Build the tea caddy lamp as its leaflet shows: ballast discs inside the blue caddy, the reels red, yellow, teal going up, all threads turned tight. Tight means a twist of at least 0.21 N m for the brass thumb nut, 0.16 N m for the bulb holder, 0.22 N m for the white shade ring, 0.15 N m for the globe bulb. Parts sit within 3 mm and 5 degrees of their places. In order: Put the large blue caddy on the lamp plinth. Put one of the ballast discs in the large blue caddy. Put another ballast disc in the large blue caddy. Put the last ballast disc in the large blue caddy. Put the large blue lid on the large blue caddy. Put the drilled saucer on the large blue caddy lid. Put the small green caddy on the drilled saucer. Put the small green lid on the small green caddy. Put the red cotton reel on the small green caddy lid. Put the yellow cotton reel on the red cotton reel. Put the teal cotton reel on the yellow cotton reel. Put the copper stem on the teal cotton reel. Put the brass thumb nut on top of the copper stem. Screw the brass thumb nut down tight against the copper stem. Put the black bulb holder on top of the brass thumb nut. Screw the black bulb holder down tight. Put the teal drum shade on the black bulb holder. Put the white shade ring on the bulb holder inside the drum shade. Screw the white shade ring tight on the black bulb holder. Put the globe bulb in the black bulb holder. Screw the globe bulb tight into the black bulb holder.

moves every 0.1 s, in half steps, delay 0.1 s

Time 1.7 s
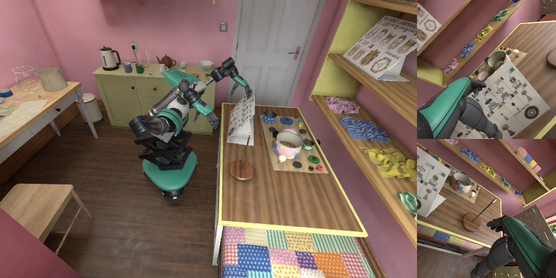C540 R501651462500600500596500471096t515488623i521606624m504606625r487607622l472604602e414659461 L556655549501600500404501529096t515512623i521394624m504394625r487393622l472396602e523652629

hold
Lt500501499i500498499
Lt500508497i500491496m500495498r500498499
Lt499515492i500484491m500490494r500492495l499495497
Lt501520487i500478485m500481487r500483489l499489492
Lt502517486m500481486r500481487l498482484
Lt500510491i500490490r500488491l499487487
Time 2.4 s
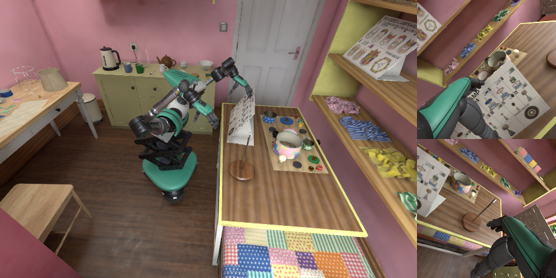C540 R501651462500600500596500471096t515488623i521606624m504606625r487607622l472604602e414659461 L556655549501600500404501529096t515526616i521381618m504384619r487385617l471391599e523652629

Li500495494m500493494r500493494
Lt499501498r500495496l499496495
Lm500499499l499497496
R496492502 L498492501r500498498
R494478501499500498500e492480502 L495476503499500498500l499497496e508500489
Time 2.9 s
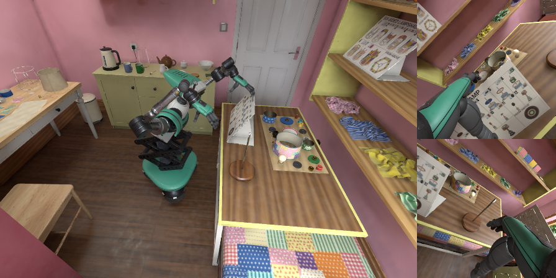C540 R501651462500600500596500471096t515488623i521606624m504606625r487607622l472604602e414659461 L556655549501600500404501529096t515536606i521370607m504369608r487370605l470378587e523652629

R492460502e484458504 L490458503e511492483
R490446503e479438507 L490444503499500498500e506480481
R493440504499500498500e482430510 L492440502e499470478
R498440501e485430510 L498442501e496468480
R502448499e486434508 L502450499e492466486
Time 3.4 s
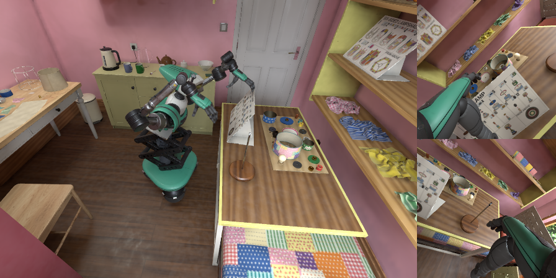C540 R499640463501600500596499471096t515488623i521606624m504606625r487607622l472604602e411648462 L554644550502600500404502529096t515536606i521370607m504369608r487369604l470377586e524648625

R503458501e485440506 L503458501e492466493
R501458502e487440505 L502458499e491466491
R500454500e488438507 L502456499e490466490
R502454499e489440506 L502456499e490466490
R504462498e489444506 L503462501e491470491
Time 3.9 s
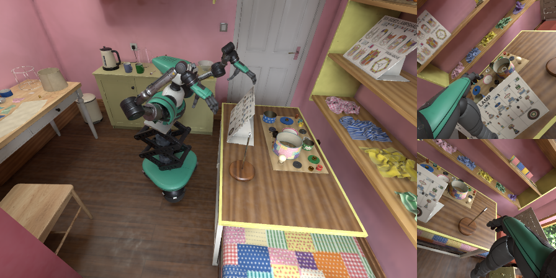C540 R499628463501600500596499471096t515488623i521606624m504606625r487607622l472604602e408632464 L554632550502600500404502529096t515536606i521370607m504369608r487369604l470377586e522639622

R504464500501500502500e491446505 L504466500e491474489
R504468500e492448502 L506472499e493480488
R506478499e492456498 L506480499501500502500e495488487
R505494497 L504494498e501504486
L504504498
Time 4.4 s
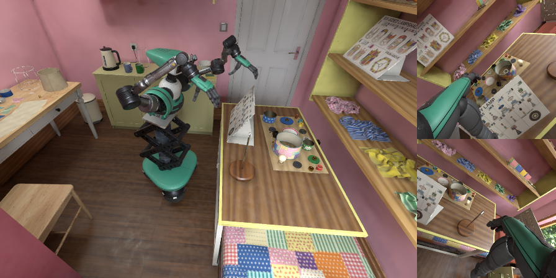C540 R500620463500600500596500471096t515488623i521606624m504606625r487607622l472604602e406618465 L556624550501600500404501529096t515536606i521370607m504369608r487369604l470377586e520633619

hold
R503496501500500500500
hold
R496496502
B501501496
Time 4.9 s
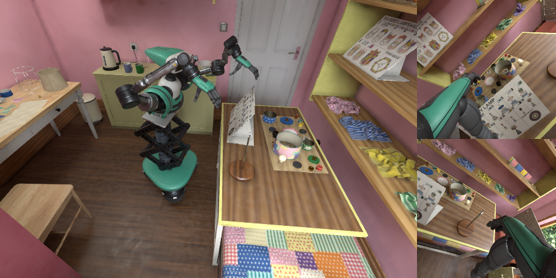C540 R501620462500600500596500471096t515488623i521606624m504606625r487607622l472604602e406617465 L556625549501600500404500529096t515536606i521370607m504369608r487369604l470377586e520635618

B503504486
B507509471
B510514456
B514518443
B516520433
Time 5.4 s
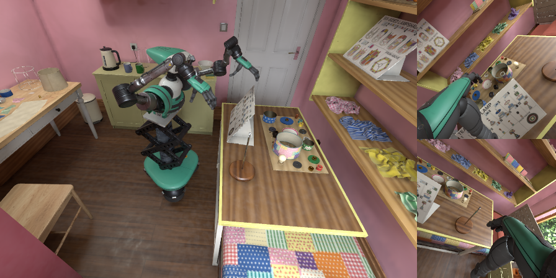C540 R495620459500600500593500464096t515488623i521606624m504606625r487607622l472604602e401617468 L556624542501600500407501536096t515536606i521370607m504369608r487369604l470377586e526635613

B519522426
B519523422
B520524421
B518522425
B517520433
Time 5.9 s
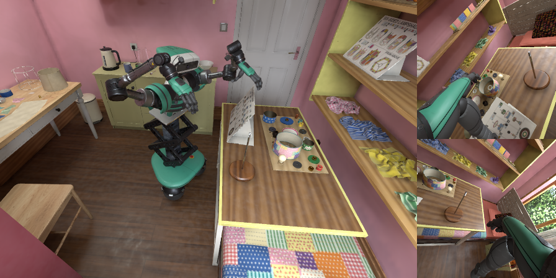C540 R474620451500600500581500442096t515488623i521606624m504606625r487607622l472604602e385617484 L554625516501600500418500558096t515536606i521370607m504369608r487369604l470377586e542635592

B513517444
B510514457
B506508472
hold
hold
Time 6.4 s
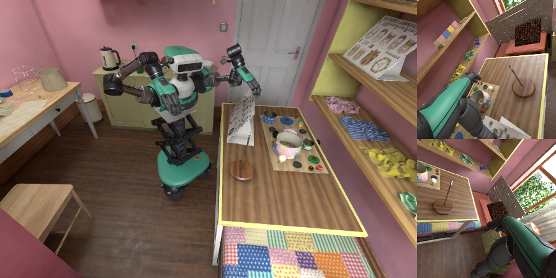C540 R458620448500600500570500428096t515488623i521606624m504606625r487607622l472604602e376617496 L549624498501600500430500571096t515536606i521370607m504369608r487369604l470377586e550634576

hold
hold
hold
hold
hold
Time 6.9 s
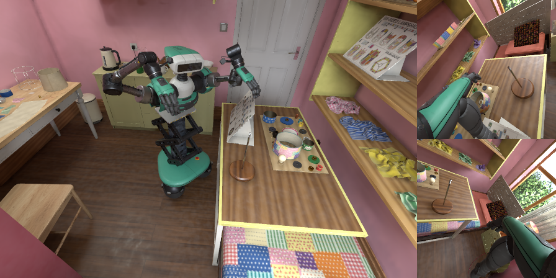C540 R458620448500600500569500428096t515488623i521606624m504606625r487607622l472604602e376617497 L548624498501600500430501572096t515536606i521370607m504369608r487369604l470377586e551634575

hold
L521498513498498501500t500497503i500503503m500504503r500503503l501504505e516496521
Re499498503 L545500528496494502500t500491508i500509508m500509508r500509508l502505506e530488545
L572500545493490504500t500488510i500512510m500512510r500512510l501505506e541482571
L584504554492490507500t500490508i500506505m500505504r500506504l501504504e544486583
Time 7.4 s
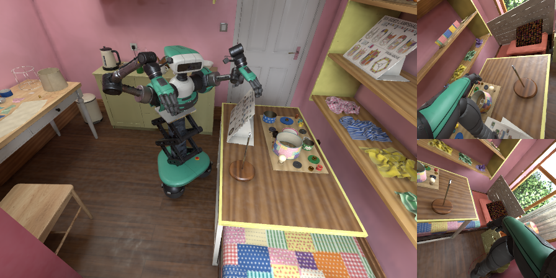C540 R457620448500600500569500428096t515488623i521606624m504606625r487607622l472604602e376617497 L554625501500600498429501570096t515531611i521375612m504375613r487375610l471382591e553633579

L597504563490490508500i500506504m500505504r500505504e545500594
L602510569490488508500t500499500i500504502m500502500e542518584
L601520575490488508500t500506496i500503502m500503502r500502501e540536581
L597526577489490506500t500501499r500501501e537538580
L594536579489492506500t500497501i500501500m500501500e530546588
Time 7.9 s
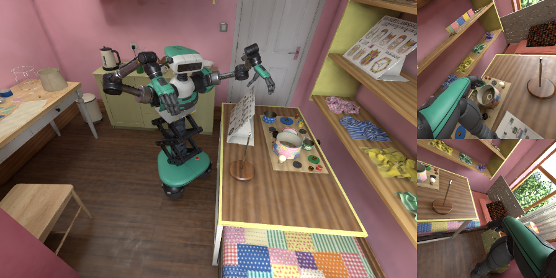C540 R458620448500600500569500428096t515488623i521606624m504606625r487607622l472604602e376617497 L578627517495599490422502563096t515526615i521384618m504382618r487382615l472385594e563635600

L588542582489494506500t500486506i500508503m500504501
L579552585489498506500t500499501i500499500m500500501
L570560585489500506500t500496502i500502501m500501501
L562570584489502506500t500505498i500495498m500498500
L557578583489504506500
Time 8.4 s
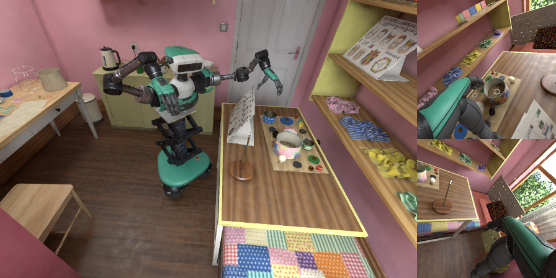C540 R458620448500600500569500428096t515488623i521606624m504606625r487607622l472604602e376617497 L598640537490597480420504560096t515519618i521386619m504384619r487382615l472385594e569648623

L552584581492506507500
L548586579492508507500
L546588575492510507500
L548590574491510505500
L549590573491512505500
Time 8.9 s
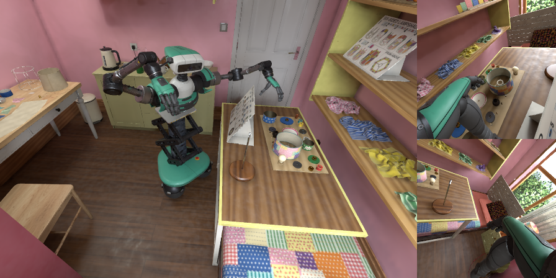C540 R458620448500600500569500428096t515488623i521606624m504606625r487607622l472604602e376617497 L610662556483595474424505565096t515523617i521383617m504383619r487382615l472385594e563659648

L551590572493512504500
L550592571494512506500
L551594568494512506500
L550596566494514506500
L548594563494514506500
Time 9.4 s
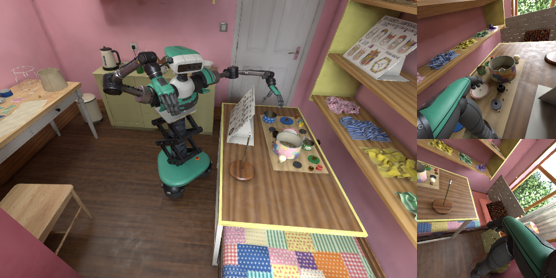C540 R458620448500600500569500428096t515488623i521606624m504606625r487607622l472604602e376617497 L622685574476592470432506573096t515523617i521383617m504383619r487382615l472385594e556659661

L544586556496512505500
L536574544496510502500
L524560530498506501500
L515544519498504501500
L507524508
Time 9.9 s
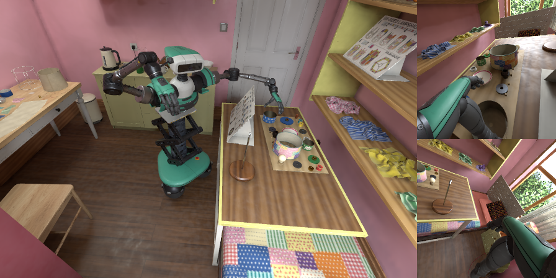C540 R458620448500600500569500428096t515488623i521606624m504606625r487607622l472604602e376617497 L631704585471590469438507578096t515523617i521383617m504383619r487382615l472385594e557663659

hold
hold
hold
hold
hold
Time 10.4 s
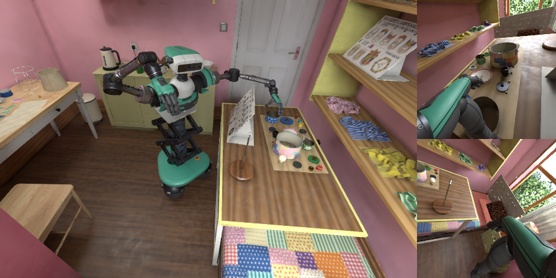C540 R458620448500600500569500428096t515488623i521606624m504606625r487607622l472604602e376617497 L632706586471590469438507578096t515523617i521383617m504383619r487382615l472385594e557664658

hold
L500498500
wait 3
L513496507
L528498514
L533528518
L527562515
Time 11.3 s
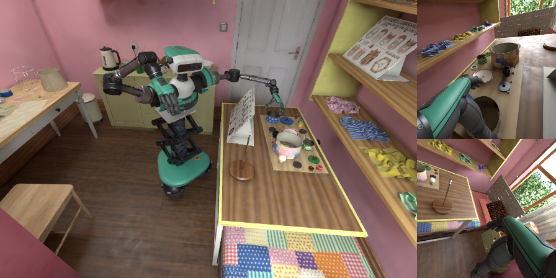C540 R458620448500600500569500428096t515488623i521606624m504606625r487607622l472604602e376617497 L634705587471590469438507578096t515523617i521383617m504383619r487382615l472385594e559665656

L515568510
L506546503
L501520502
hold
L500500500
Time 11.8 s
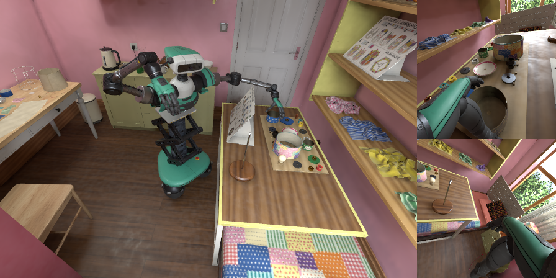C540 R458620448500600500569500428096t515488623i521606624m504606625r487607622l472604602e376617497 L638717589470590469439507579096t515523617i521383617m504383619r487382615l472385594e560669652

hold
hold
Lt496497502m500505502r499506503
Lt497491504m500507502
Lt497492504m499507502r498507503
Lt496493503m499507501r498507502
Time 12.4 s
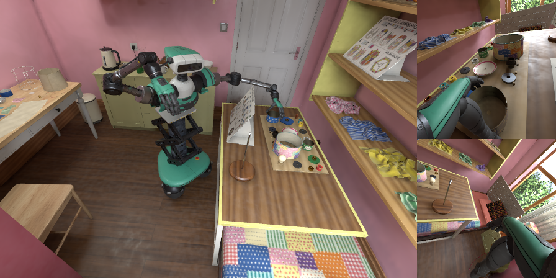C540 R458620448500600500569500428096t515488623i521606624m504606625r487607622l472604602e376617497 L638717589471590469438507578096t512518619i521383617m504388621r487387618l472385594e560669652

Lt496490503m499507501r499507502
Lt496491503m500507501r500507502
Lt498490503m500506501r500507502
Lt499490503m501507501r500507501
Lt501487503r500507501
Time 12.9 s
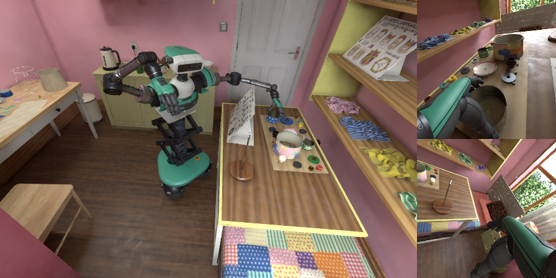C540 R458620448500600500569500428096t515488623i521606624m504606625r487607622l472604602e376617497 L638717589471590469438507578096t508510623i521383617m503393622r486397621l472385594e560669652

Lr500507501
Lt500487503
Lt498490502
hold
L498486501
L497462499
